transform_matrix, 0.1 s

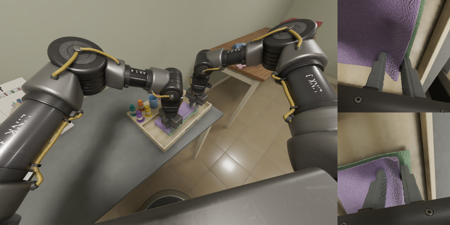R 566 -256 49, 0 0 -100, -83 -56 0, 22. L 453 -89 49, 0 0 -100, -83 -56 0, 23. Base. Head -11 49. Camera 127 -16 555, 65 -13 -75, -20 -98 0
right matrix: 0.562 -0.827 -0.002 0.566 -0.827 -0.562 0.003 -0.256 -0.004 0.000 -1.000 0.049; gripper: 0.022
left matrix: 0.560 -0.829 -0.003 0.453 -0.829 -0.560 0.004 -0.089 -0.005 0.001 -1.000 0.049; gripper: 0.023
base: 0.000 0.000 0.000
head: -0.200 0.850

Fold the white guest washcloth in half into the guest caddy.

right matrix: 0.562 -0.827 -0.002 0.561 -0.827 -0.562 0.003 -0.259 -0.004 0.000 -1.000 0.051
left matrix: 0.560 -0.829 -0.003 0.449 -0.829 -0.560 0.004 -0.092 -0.005 0.001 -1.000 0.051
